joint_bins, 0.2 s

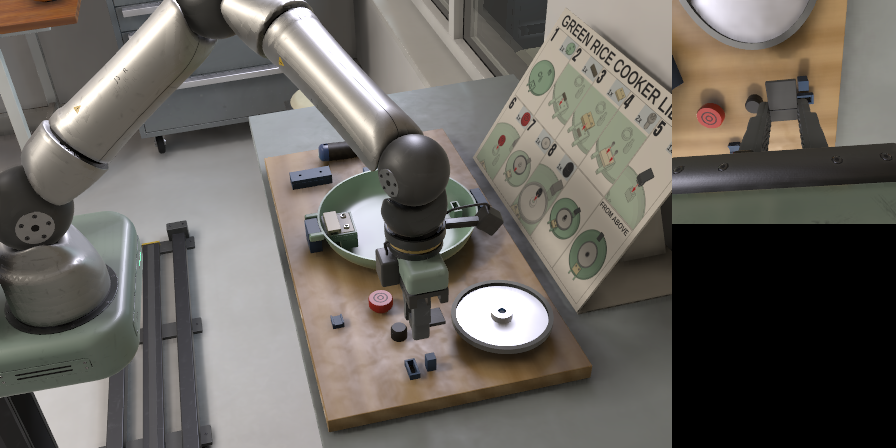R joints -16 50 -67 96 49 68 -64, 520 -243 89, 0 0 -100, 2 -100 0, 26. Torso joints 486. Camera 348 -932 778, 9 79 -60, 98 -17 -7

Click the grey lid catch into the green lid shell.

111 127 125 124 126 133 146 23 128
